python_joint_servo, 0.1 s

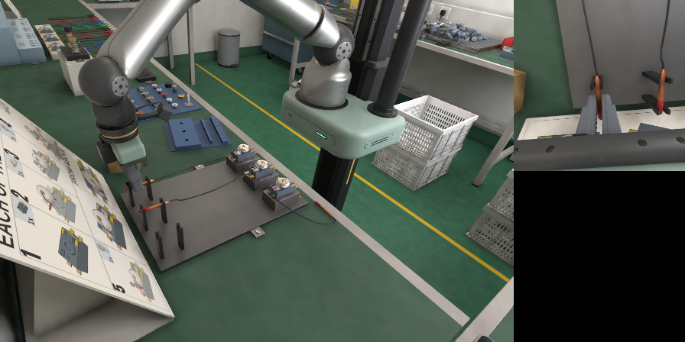R joints 12 57 35 74 -31 63 26, 651 81 64, -9 0 -100, 0 100 0, 6. Torso joints 464. Base. Camera 772 632 503, -50 -63 -60, -82 57 8
arm.servo_j([0.213, 0.994, 0.605, 1.299, -0.547, 1.103, 0.459])
arm.gripper.move(0.006)
torso.move(0.464)
base.move(0.000, 0.000, 0.000)

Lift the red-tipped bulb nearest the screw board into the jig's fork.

arm.servo_j([0.212, 0.997, 0.604, 1.295, -0.546, 1.111, 0.458])
arm.gripper.move(0.015)
